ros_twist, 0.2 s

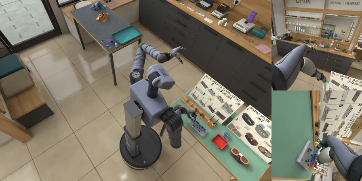R 440 -224 896, 5 -82 -57, 100 6 0, 1, tips 15 36 124, 16 59 125, 7 45 63, -10 42 56, -22 41 51. L 478 150 1403, 69 -44 -57, -70 -62 -36, 96, tips 15 12 123, 21 -106 124, 4 -106 125, -13 -107 122, -28 -104 102. Base. Camera -400 -448 2372, 32 46 -83, 83 -56 1

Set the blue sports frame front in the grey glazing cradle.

right_twist: {linear: {x: -0.005, y: 0.002, z: -0.055}, angular: {x: 0.00, y: 0.00, z: -0.03}}
right_gripper: {position: 0.000}
right_thumb: {thumb_x: 0.000, thumb_y: 0.000, thumb_z: 0.000}
right_index: {index_x: 0.000, index_y: 0.000, index_z: 0.000}
right_middle: {middle_x: 0.000, middle_y: 0.000, middle_z: 0.000}
right_ring: {ring_x: 0.000, ring_y: 0.000, ring_z: 0.000}
right_little: {little_x: 0.000, little_y: 0.000, little_z: 0.000}
left_twist: {linear: {x: 0.000, y: 0.000, z: 0.000}, angular: {x: 0.00, y: 0.00, z: 0.00}}
left_gripper: {position: 0.096}
left_thumb: {thumb_x: 0.000, thumb_y: 0.000, thumb_z: 0.000}
left_index: {index_x: 0.000, index_y: 0.000, index_z: 0.000}
left_middle: {middle_x: 0.000, middle_y: 0.000, middle_z: 0.000}
left_ring: {ring_x: 0.000, ring_y: 0.000, ring_z: 0.000}
left_little: {little_x: 0.000, little_y: 0.000, little_z: 0.000}
cmd_vel: {linear: {x: 0.000, y: 0.000}, angular: {z: 0.00}}
